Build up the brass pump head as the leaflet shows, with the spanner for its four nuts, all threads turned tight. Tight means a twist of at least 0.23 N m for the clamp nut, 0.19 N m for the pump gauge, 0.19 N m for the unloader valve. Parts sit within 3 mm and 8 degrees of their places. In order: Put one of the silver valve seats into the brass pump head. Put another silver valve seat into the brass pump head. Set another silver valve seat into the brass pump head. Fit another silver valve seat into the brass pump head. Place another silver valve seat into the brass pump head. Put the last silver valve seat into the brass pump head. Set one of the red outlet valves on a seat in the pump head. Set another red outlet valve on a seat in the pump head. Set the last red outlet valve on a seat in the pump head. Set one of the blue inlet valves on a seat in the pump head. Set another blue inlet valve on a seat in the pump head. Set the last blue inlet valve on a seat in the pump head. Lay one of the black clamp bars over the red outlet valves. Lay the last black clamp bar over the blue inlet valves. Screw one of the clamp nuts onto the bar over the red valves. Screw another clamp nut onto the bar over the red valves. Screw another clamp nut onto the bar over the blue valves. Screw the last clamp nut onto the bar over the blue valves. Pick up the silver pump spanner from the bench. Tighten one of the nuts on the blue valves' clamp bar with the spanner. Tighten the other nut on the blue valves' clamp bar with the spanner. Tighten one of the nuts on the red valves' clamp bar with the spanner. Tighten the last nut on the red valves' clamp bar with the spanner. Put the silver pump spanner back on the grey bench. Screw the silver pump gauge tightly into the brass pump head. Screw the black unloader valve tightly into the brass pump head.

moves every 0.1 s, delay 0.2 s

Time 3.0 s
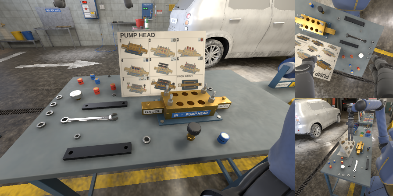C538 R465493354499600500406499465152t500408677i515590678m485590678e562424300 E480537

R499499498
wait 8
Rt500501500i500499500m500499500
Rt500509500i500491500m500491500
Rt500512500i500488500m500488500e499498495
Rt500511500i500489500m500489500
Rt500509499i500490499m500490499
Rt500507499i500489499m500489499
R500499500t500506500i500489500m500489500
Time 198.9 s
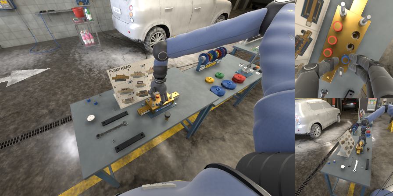C547 R518648385500600500578500437027t500474677i515524678m485524678e617524371 E485546

R470471498499502500500
R458481498499503499500
R448491498500504499500
R443500496500505500500e447499519
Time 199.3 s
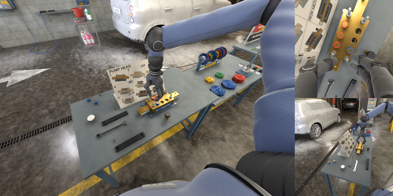C547 R509635385500600500577500436037t500470677i515529678m485529678e611515371 E485546

R442505496500505501500e447503517
R442507496500504501500e447507516
R443509496501504500500e446508514
R442509497501505500500e445510512
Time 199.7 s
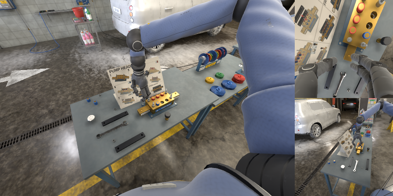C547 R486636384500600500572499431038t500469677i515530679m485529678e590513378 E485546

R442509497501505501500e446511509
R442509497500504501500e447512507
R442509498500504501500e446513505
R442508500501505501500e447514503
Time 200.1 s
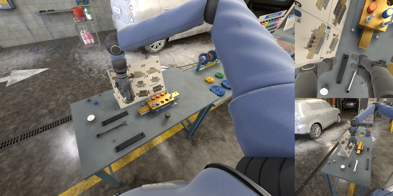C547 R462640383500600500567499426038t500469677i515530679m485529678e566516383 E485546

R442509502501505501500e446513500
R443509504501504500500
R443509507501504500500
R443509510501505501500
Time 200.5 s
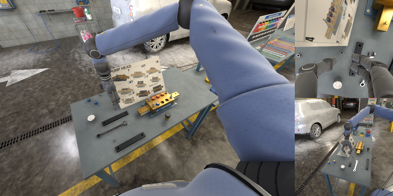C547 R438644384500600499562499422038t500469677i515530679m485529678e543521384 E485546

R444509513501505501500
R446509515501504501500
R448509517501504501500
R455508518501504501500
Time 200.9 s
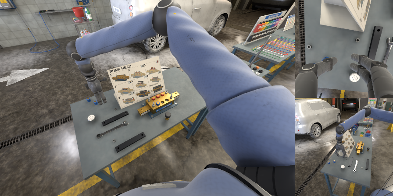C547 R415648389501600499557499418038t500469677i515530679m485529678e520527381 E485546

R463506516501503500500e459510485
R474503513501502501500
R482501508501502501500
R493501505
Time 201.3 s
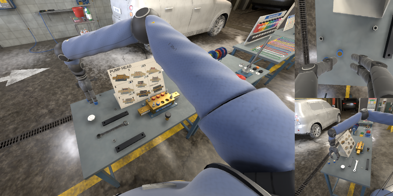C547 R397652396501600499553499415038t500469677i515530679m485529678e501532375 E485546

R498499501
hold
hold
hold
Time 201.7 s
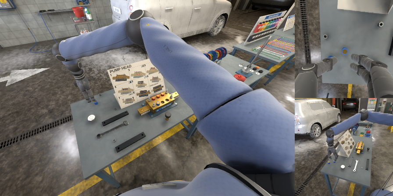C547 R394652398500600499552499414038t500469677i515530679m485529678e496533373 E485546

R500499499
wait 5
R501499499
hold
hold
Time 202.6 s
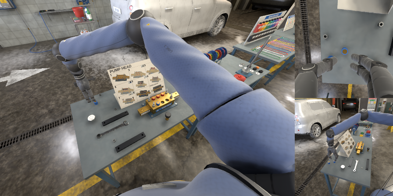C547 R394652398500600500552500414038t500469677i515530679m485529678e496533374 E485546

hold
R503504501
R507509503
R509515504501500500500
R508518503
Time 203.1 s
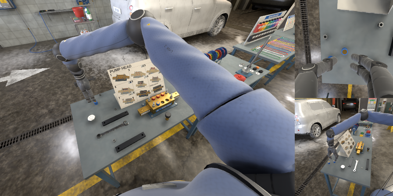C547 R395653398500600500552500414038t500469677i515530679m485529678e497534374 E485546

R505520501
R502518500
R501513499
R500509498
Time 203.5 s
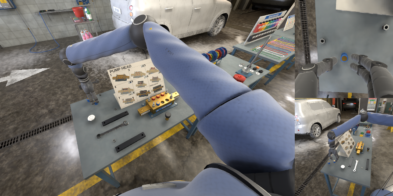C547 R398660400500600500552500414038t500469677i515530679m485529678e499538375 E485546

R500504499
hold
hold
Rt500506500i500494500m500495500
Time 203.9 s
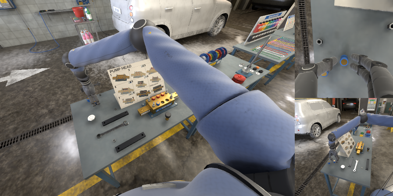C547 R398665400500600500552500414038t500469677i515530679m485529678e498541376 E485546

hold
Ri500494500m500495500
Rt500506500i500494500m500495500
Rt500506500i500494500m500495500
